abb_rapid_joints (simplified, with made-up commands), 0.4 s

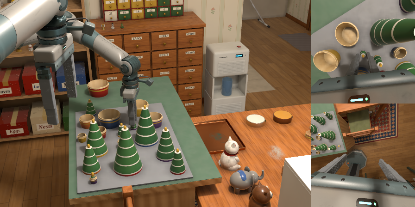R joints 118 31 -87 106 -62 99 -102, 511 -111 479, 0 0 -100, 0 -100 0, 128. L joints 81 71 -107 91 86 -65 22, 535 554 50, 0 0 -100, 0 -100 0, 30. Torso joints 834. Base. Camera 874 -953 947, -14 87 -47, 99 14 -3
T_ROB_R: MoveAbsJ [118.0,30.6,-87.4,106.0,-62.0,99.1,-101.8], v10, fine, tool0;
T_ROB_R: g_MoveTo 128.0;
T_ROB_L: MoveAbsJ [81.3,71.0,-106.6,91.4,86.2,-65.2,21.6], v10, fine, tool0;
T_ROB_L: g_MoveTo 29.6;
Set_torso [834.1];
Set_base [0.0,0.0,0.0];

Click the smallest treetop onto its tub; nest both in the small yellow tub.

T_ROB_L: MoveAbsJ [81.3,71.1,-106.6,91.3,86.3,-65.3,21.5], v10, fine, tool0;
T_ROB_L: g_MoveTo 0.0;
Set_base [0.0,-0.1,0.0];
